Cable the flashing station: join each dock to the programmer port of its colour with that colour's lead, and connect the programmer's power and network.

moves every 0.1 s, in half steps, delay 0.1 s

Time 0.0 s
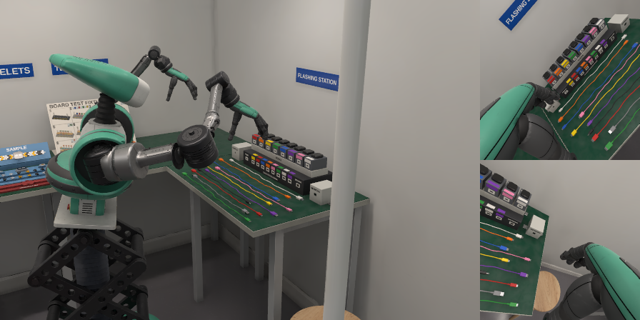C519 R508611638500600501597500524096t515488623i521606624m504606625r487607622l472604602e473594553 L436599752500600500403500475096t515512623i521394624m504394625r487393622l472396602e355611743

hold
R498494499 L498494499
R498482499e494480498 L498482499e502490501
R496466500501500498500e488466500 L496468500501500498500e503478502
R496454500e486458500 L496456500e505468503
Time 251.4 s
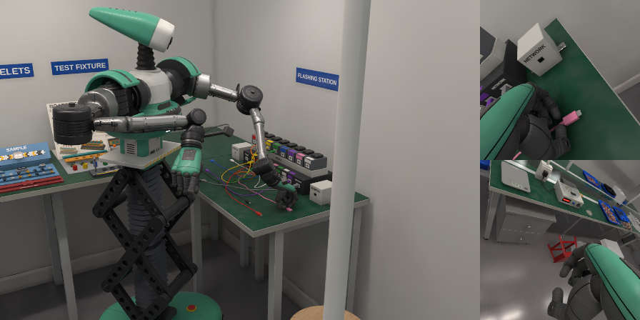C519 R470629544500600500488500401008t518530607i518564608m506544574r490540566l479539560e395574536 L547692661501600499417500444000t518464606i519441607m507457574r490460566l478461560e511595716

Lt500499500i500505500
Lt500498500
Lt500498500i500505500
Lt500497500
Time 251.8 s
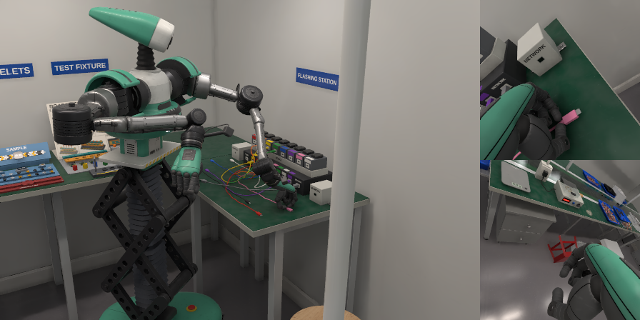C519 R470629544500600500488500401008t518530607i518564608m506544574r490540566l479539560e395574536 L547692661501600499417500444000t517462606i519445608m507457574r490460566l478461560e511595716

Lt500497500i501504500
Lt501497498i501504498
Lt501497498m500500498r500500499l501499499
Lr500500498l501499498
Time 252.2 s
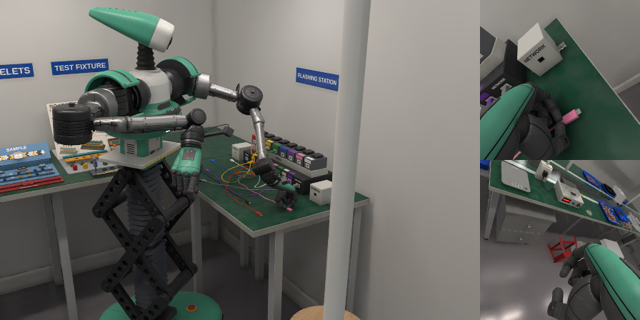C519 R470629544500600500488500401008t518530607i518564608m506544574r490540566l479539560e395574536 L547692661501600499417500444000t518461606i519446607m507457574r490460566l479461559e511595716

Li500504499m500500498
L497504498
Lm500500499r500500499l500500499
hold
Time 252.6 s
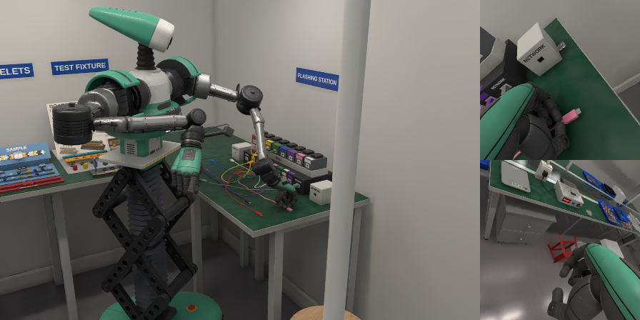C519 R470629544500600500488500401008t518530607i518564608m506544574r490540566l479539560e395574536 L547692661501600499417500444000t518461606i519446607m507457572r490460563l479460557e511595716

L497500498
L497494498
L498484499500494500500
L500470500500488500500
L499458502500480500500t500496498i501504498m500500499
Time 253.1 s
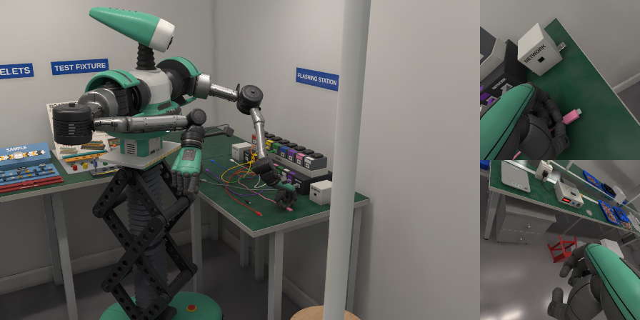C519 R470629544500600500488500401008t518530607i518564608m506544574r490540566l479539560e395574536 L547690661501600499419500442000t518461606i519446608m507457571r490460563l479460557e511594716

L498452503501472498500
L499450509499464497500t500494497i501506497r500499499l500500499
L499454516499462497500m500500499
L500462529500460500500t500493496i501507496r500499499
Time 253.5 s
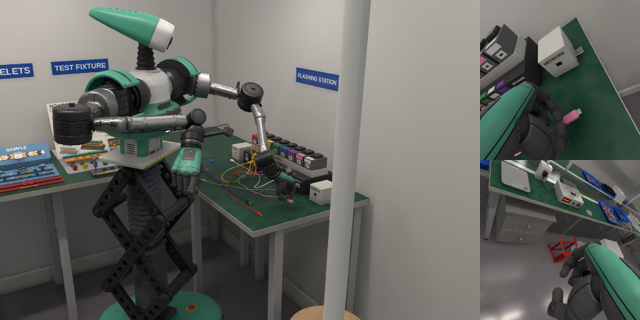C519 R470629544500600500488500401008t518530607i518564608m506544574r490540566l479539560e395574536 L547679663503600499435501424000t518461606i519446608m507457570r490459563l479460556e512591717

L499468538500460500500t501492496
L497472546501460498500t501491495i502508495m500500499r499500499l500500499
L497474548501460498500
L496478550500460500500t501490494i502509494r500500499
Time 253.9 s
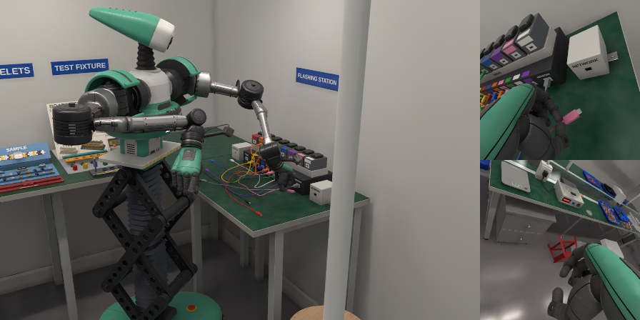C519 R470629544500600500488500401008t518530607i518564608m506544574r490540566l479539560e395574536 L546674670504600499455501410000t518461606i520446608m507456569r490459562l479460556e512589721

L498478551498460499500
L496476550499460497500t501489494i500511494m500500499r500500499
L496474550501460498500
L497476548501460498500t502488493i501512493m500500499l500499499
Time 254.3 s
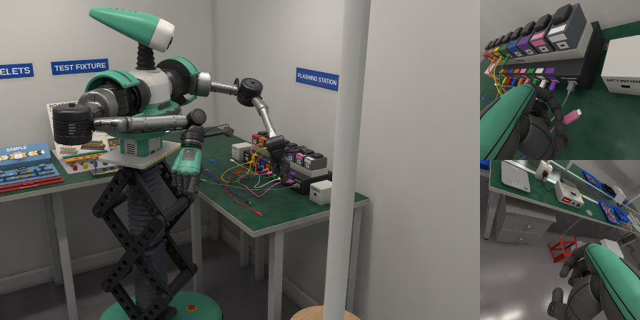C519 R470629544500600500488500401008t518530607i518564608m506544574r490540566l479539560e395574536 L546668682505600500486500401000t517461606i519447609m507456568r490459561l478460555e511588728

L499476549500460500500t502487492i502513491r500499499
L499476549500460500500t502486492m500499499
L496476550500460500500t502485491i503514490
L496476550499460497500
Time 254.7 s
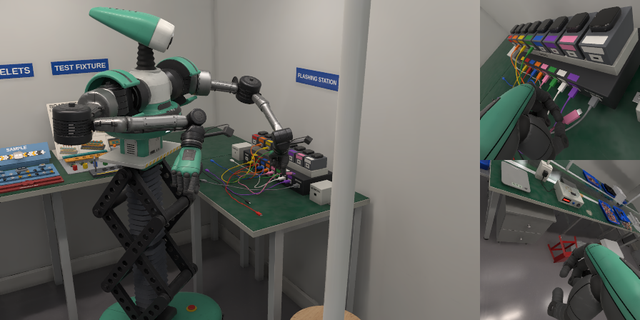C519 R470629544500600500488500401008t518530607i518564608m506544574r490540566l479539560e395574536 L546664691506600501511500401000t517460607i519447609m507456567r490458560l478459554e509587735

L496476550501460498500t503484490i503515489m500500499r500500499l501500499e491482532
L499478549501462498500e492480528
L503480547500464500500t503483489i504516488r500500499e494478525
L510490544500470500500e493484519
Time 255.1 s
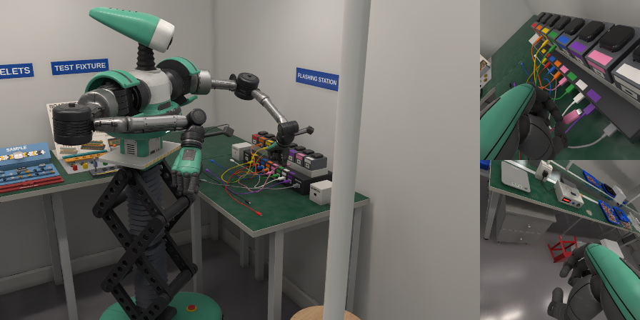C519 R470629544500600500488500401008t518530607i518564608m506544574r490540566l479539560e395574536 L545660701507600502538499407000t517460606i519447609m507456567r490458559l479459554e507583741

L516502541500476500500t503482488i504517487m500500499
L526512533500486500500
L528524527500494500500t503481487i504518486r500499499l500500499
L524522518
